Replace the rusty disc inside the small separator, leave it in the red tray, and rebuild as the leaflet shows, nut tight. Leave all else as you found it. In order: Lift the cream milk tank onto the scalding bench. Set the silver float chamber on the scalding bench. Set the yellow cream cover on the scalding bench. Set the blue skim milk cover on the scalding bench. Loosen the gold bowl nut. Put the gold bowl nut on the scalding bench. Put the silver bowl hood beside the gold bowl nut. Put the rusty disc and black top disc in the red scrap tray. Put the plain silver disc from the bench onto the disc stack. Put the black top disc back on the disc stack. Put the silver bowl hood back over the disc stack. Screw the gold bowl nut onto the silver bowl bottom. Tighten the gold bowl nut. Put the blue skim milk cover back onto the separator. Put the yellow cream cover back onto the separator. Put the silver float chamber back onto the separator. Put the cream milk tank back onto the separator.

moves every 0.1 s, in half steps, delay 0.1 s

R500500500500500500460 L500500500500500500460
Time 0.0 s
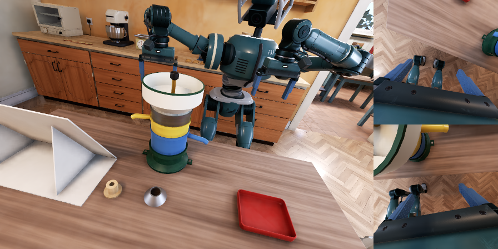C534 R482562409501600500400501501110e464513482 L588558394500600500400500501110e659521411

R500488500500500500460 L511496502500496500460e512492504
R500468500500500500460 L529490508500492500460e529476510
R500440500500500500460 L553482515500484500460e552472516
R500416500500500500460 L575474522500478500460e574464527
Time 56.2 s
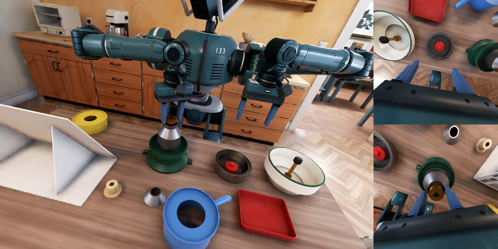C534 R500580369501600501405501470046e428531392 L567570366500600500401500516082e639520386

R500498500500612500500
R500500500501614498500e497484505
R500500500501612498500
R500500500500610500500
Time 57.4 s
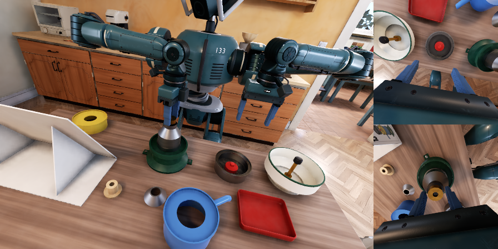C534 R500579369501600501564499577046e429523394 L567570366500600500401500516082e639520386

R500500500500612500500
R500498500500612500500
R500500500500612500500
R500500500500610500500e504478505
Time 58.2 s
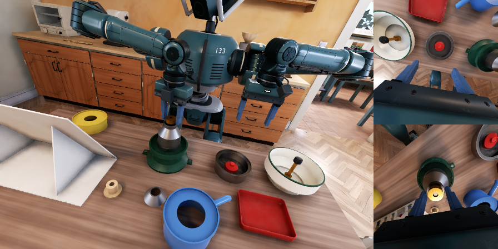C534 R500579369501600501578499438046e430515395 L567570366500600500401500516082e639520386

R498498499500612500500e507474507
R500500500500612500500
R500500500500604500500
R500500500500566500500
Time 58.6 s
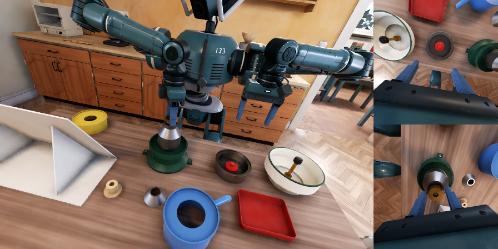C534 R500579369501600500509500400046e431510397 L567570366500600500401500516082e639520386

R500500500501524498500
hold
R500500500500500500460
R500500500500500500460
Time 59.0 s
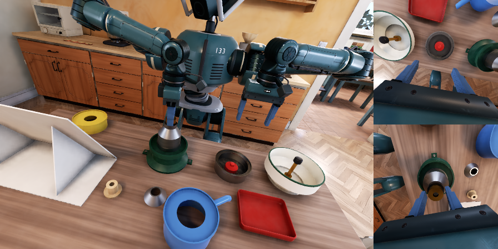C534 R500579369502600501498501400040e431510397 L567570366500600500401500516082e639520386

R500500500500500500460
hold
R500500500500492500500
R500500500500454500500
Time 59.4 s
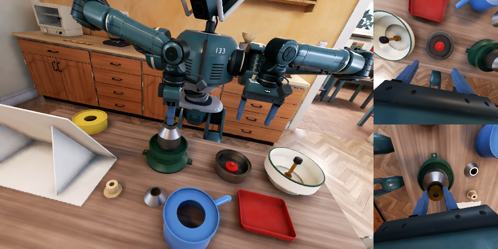C534 R500579369502600501500501400035e431510397 L567570366500600500401500516082e639520386

R500500500500412500500
R500500500500394500500
R500500500500388500500
R500500500500388500500e498512496
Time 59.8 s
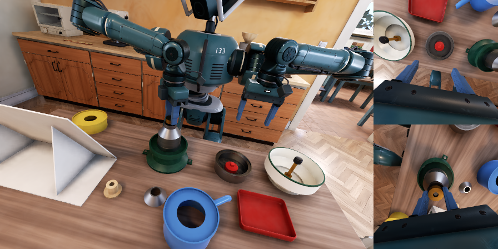C534 R500579369501600501566500425035e430515396 L567570366500600500401500516082e639520386

R500500500500390500500
R500500500498390499500
R500500500498388499500
R500500500498388499500
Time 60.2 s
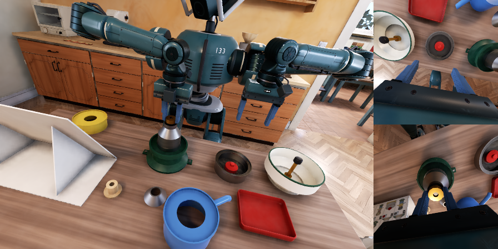C534 R500579369501600501600499498035e429518395 L567570366500600500401500516082e639520386

R500500500498390499500
R501500498500390500500
R503500499500388500500
R502500501498388499500e498510499
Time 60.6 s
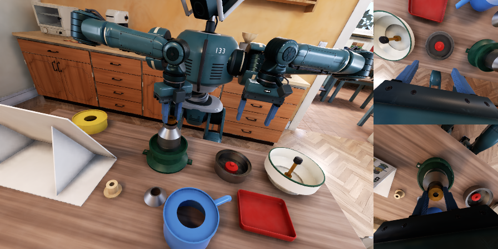C534 R500579369501600501570499572035e429522394 L567570366500600500401500516082e639520386

R502500501498388499500
R502500501500388500500
R502500501500390500500
R502500501500390500500
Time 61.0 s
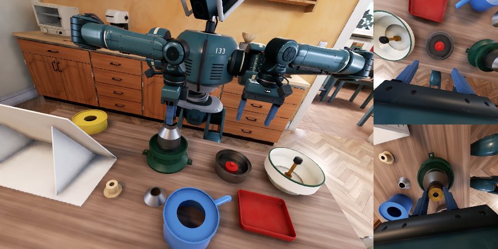C534 R500579369501600501495499600035e428525393 L567570365500600500401500516082e639520386

R502500501500388500500
R502500501500388500500e499512497
R502500501500388500500
R502500501500388500500
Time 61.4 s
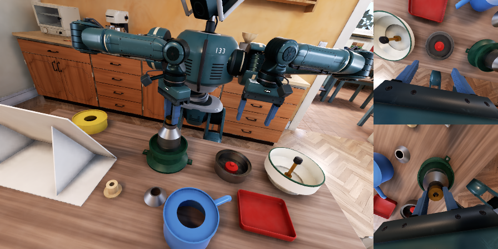C534 R500579369501600501423500564035e428528393 L567570365500600500401500516082e639520386

R502500501500388500500
R502500501500388500500e501508498
R502500501500388500500
R502500501500388500500
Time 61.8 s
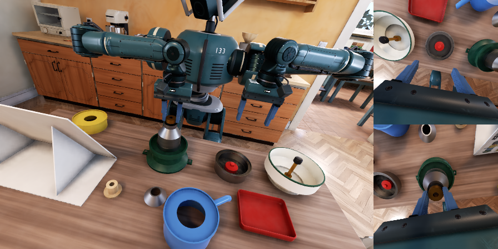C534 R500579369501600501401501488035e428530392 L567570366500600500401500516082e639520386

R502500501501396498500
R502500501500434500500
R502500501500474500500
hold
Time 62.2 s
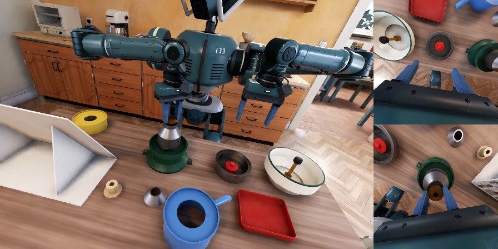C534 R500579369501600501419501441035e428532392 L567570365500600500401500516082e639520386

hold
R502500501500502500511
hold
hold
